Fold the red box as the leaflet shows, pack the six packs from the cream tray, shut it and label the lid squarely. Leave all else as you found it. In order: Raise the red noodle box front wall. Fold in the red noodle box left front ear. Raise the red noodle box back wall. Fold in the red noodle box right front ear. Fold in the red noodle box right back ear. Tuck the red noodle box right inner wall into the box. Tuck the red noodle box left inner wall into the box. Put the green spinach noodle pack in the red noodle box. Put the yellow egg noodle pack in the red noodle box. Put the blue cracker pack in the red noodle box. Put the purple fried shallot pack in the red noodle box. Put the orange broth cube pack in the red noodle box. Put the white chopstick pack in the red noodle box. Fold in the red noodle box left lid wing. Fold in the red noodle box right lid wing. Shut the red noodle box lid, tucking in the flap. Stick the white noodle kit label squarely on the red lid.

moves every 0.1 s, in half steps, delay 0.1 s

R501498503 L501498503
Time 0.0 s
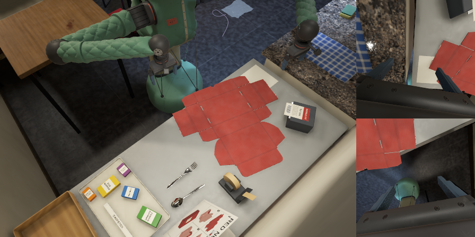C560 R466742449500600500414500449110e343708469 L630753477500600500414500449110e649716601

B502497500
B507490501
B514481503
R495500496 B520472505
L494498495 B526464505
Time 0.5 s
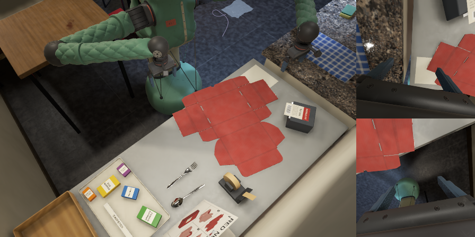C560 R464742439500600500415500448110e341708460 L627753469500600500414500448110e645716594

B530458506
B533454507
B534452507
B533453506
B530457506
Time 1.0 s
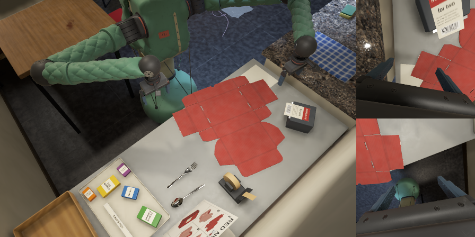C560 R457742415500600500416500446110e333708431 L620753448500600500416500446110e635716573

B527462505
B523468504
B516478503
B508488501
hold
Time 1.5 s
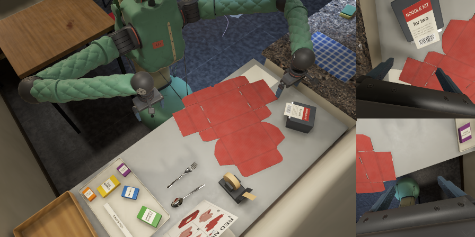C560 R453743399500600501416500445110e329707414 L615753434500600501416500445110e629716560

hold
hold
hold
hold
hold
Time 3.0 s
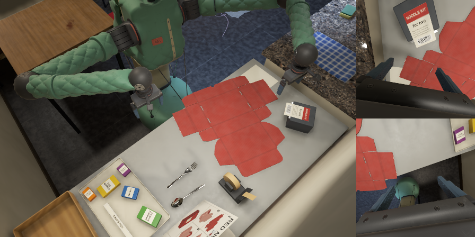C560 R453733399500600500416500445110e329699414 L615744434500600500416500445110e628708559

R499444502e513454493 L499446502e496460485
R499448502e510454494 L499448502e496458485
R499454502e510456494 L501454503e498462486
R501452503e510454494 L501454503e498460486
R501452503e510454494 L501454503e498460486
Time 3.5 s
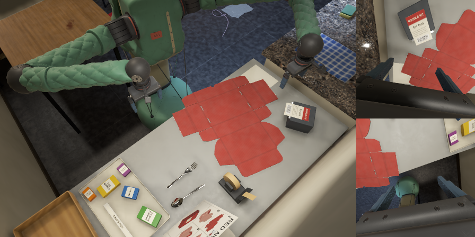C560 R453720399500600500416500445110e329687414 L615731434500600500416500445110e628696559

R500452504e510454494 L501452503e498460486
R500450504e510454494 L500448504e498458486
R501450503e510454494 L498450504e498458486
R499452502e513456493 L498454504e496460485
R499454502e510458494 L501456503e496462485
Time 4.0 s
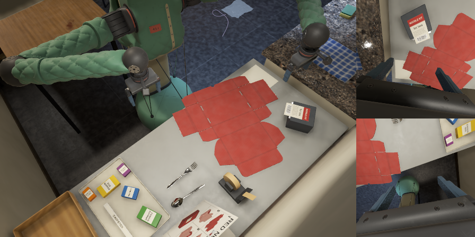C560 R453709399500600500416500445110e329676414 L614720434500600500416500445110e628684559

R501460503e510458494 L501458503e498464486
R500456504e511456492 L499456502e498462486
R500450504e511454492 L499452502e496458485
R500450504e512454495 L500452504e496460485
R501458503e513460493 L500458504e498466486
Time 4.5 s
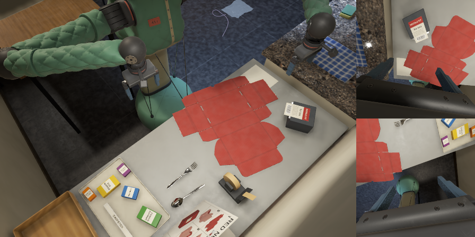C560 R453698399500600500416500445110e329665414 L615709434500600500416500445110e628673559

R499456502e513460493 L501456503e496466485
R499458502e511460492 L501458503e497466483
R500456504e511456492 L499456502e496464485
R500454504e513454493 L498456504e498460486
R500452504e513454493 L500452504e496458485
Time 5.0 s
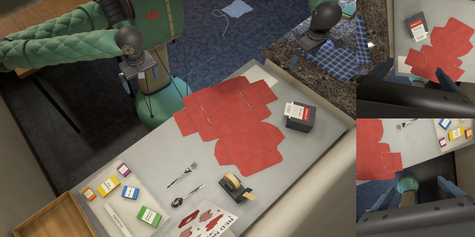C560 R453687399500600500416500445110e329654414 L615698434500600500416500445110e628663559

R501454503e513456493 L500454504e496462485
R501456503e513458493 L501456503e497466483
R499458502e513458493 L499460502e497466483
R499454502e511456492 L501456503e497462483
R500450504e513454493 L500452504e496458485
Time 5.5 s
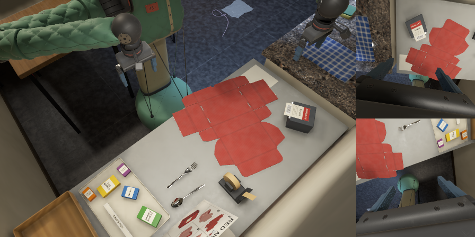C560 R453675399500600500416500445110e329643414 L615686434500600500416500445110e628652559

R500456504e513458493 L500454504e496462485
R500458504e513460493 L498458504e497466483
R501458503e513458493 L499458502e497466483
R501458503e513458493 L501460503e497466483
R500458504e513460493 L501460503e497466483
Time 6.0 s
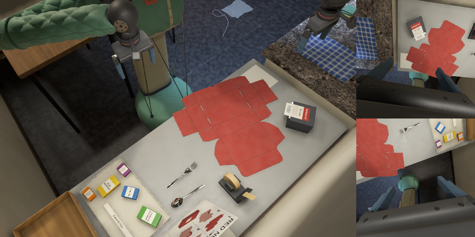C560 R453666399500600500416500445110e329632414 L615677434500600500416500445110e628641559

R500458504e513462493 L500460504e497466483
R500458504e513460493 L500456504e497466483
R498458504e513460491 L500456504e497466483
R498458504e513458491 L498458504e497462483
R501460503e513456491 L498462504e497462483
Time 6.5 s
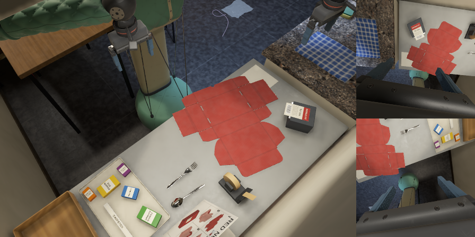C560 R452656399500600500416500445110e328622414 L615667434500600500416500445110e628631560

R501468503e513462493 L500470504e497470483
R500476504e513472493 L501478503e497480483
R500484504e513484493 L501484503e497490483
hold
hold
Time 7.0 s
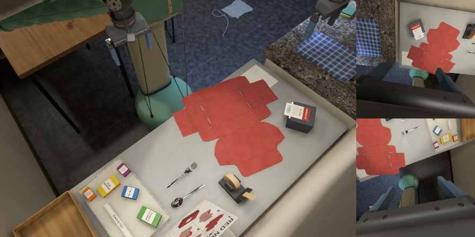C560 R453651399500600500416500445110e328617414 L615662434500600500416500445110e628625560

hold
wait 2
E498506
E494518
E490530
E490528
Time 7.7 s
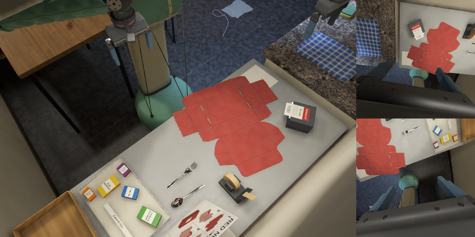C560 R453651399500600500416500445110e328617414 L615662434500600500416500445110e628625560

hold
hold
hold
hold
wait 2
R531534534518512484500
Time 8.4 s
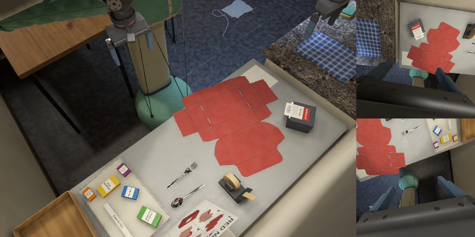C560 R453651399500600500416500445110e328617414 L615662434500600500416500445110e628625560

R562570563539522467500
R577586572550532461500e502554481
R577578563552536462500e500552485
R574568555553540465500e499552487
R566556547553542469500e499554488
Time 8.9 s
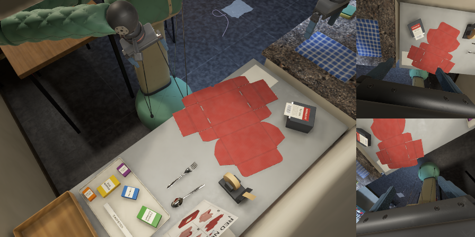C560 R468668413529591531412538473110e326629411 L615662434500600500416500445110e628625560

R563546539554546472500e500554489
R559540531555546476500e498552490
R554538522555548481500e501544492
R549536513554550483500
R546532505553550484500
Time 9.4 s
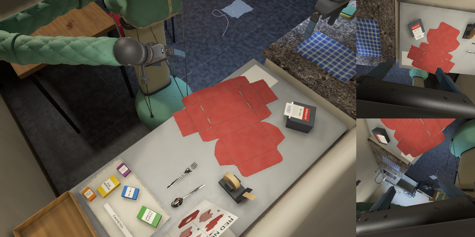C560 R485681421565558549424554537110e323641411 L615662434500600500416500445110e628625560

R544530500554550487500
R548530502557548491500
R553528504558548493500
R559524511557546495500e537534475
R562524517558544498500e542534471
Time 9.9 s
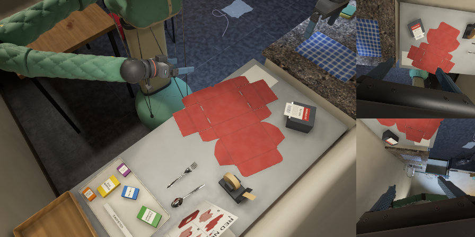C560 R496688421586533540450531581110e325650409 L614662434500600500416500445110e628625560

R563528522562544499500e550544468
R558532522561542501500
R552542521562542504500
R544548520561542506500
R533554519559542509500
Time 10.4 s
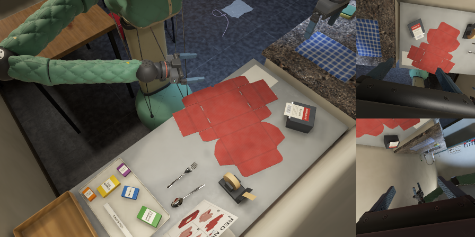C560 R511697425596518519485481597110e335663403 L615662434500600500416500445110e628625560

R528562521560542512500
R520568520558542513500
R516574523560542514500
R513572519559544516500
R514568517558544517500 L495506502500504500500
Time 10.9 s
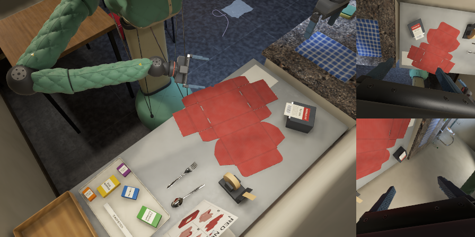C560 R517715430596526494523434572110e345682401 L615662434500600500416500445110e628625560

R517560512554544518500 L474546495500528500500
R518554508554546518500 L450590489500554500500
R519550506553548515500 L435616484500566500500e500554461
R516546507552548517500e576542488 L433618483500568500500e498552460
R511546514551548519500e582538489 L432618485500570500500e498554455
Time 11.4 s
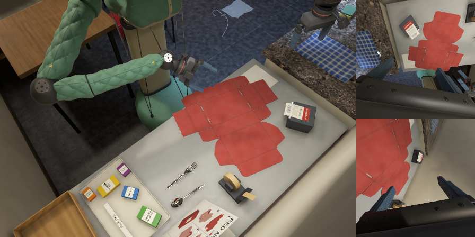C560 R522730432584548475553417517110e361696399 L605681431500600501402500480110e629634555

R508542521548550520500e583538491 L432616485500568500500e492558455
R501546531547552521500 L432616485499568502500e492562450
R495542540545550522500 L434614486497568501500e490560449
R489540548543552526500 L432616485497568501500e486558448
R482536555541552530500 L432616485500568500500e483558444
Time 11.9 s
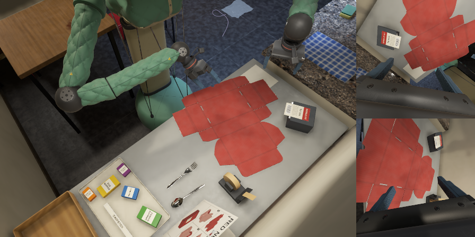C560 R522743440556577469561437452110e381706399 L586715426500600500411500546110e628647546

R475532565540552533500 L433620483500570500500e481566441
R469518569536552536500 L434614481500570500500
R461516577530552540500 L434620486500568500500e472568439
R461500577526548540500e590518510 L437606485497562501500e473558444
R473496551516530527500e558502502 L459566493497538501500
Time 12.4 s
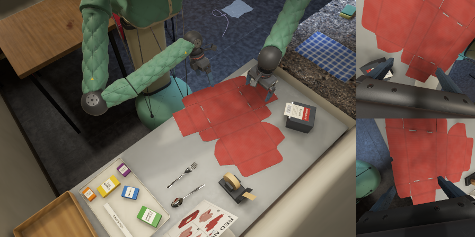C560 R514748457515597479542474413110e403716402 L570746421500600500454500589110e623662533

Re528500497 L483526499498516499500
R497494503501502503500 L496494500
hold
hold
hold
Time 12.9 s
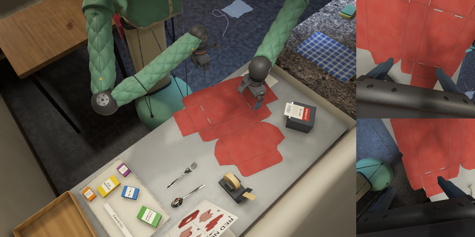C560 R513748460508598481539479410110e406716402 L568749421500600500460500592110e622664532

L498496499
R496498500 L498494499
R496498500
hold
hold
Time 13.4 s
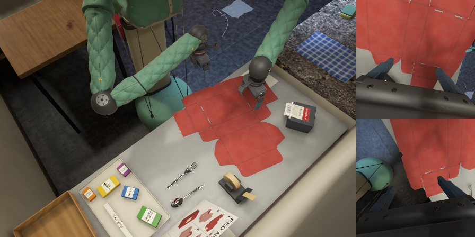C560 R513748460508598481539479410110e406716402 L568749421500600500460500592110e622663532

R525544513500500500460e527484494 L469544491500500500490
R548590524500500500460e547502503 L444590479
R557614524500500500460e548530520 L436618478
R544608520500500500461 L454610481
R525598513 L469600491500500500500
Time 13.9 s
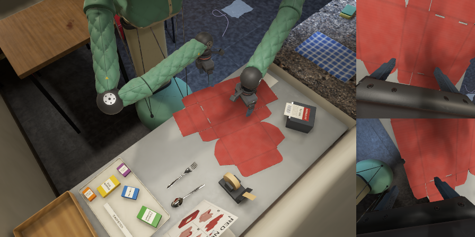C560 R523769464508598481539480410065e415720405 L558770416500600500460500592100e616675522

R507586510 L485584500e473554472
R498552505 L495550502
R497516503 L497516503
hold
hold
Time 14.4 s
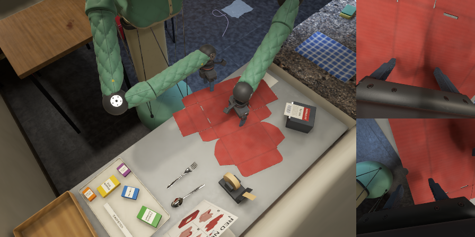C560 R524781465508598481539479410065e414726408 L556782416500600500460500592100e613681520

R503506499 L503516497
R504512495 L506530496
R505514494 L503530499
R504512495501500498500 L500518500
R501506498 L499508502
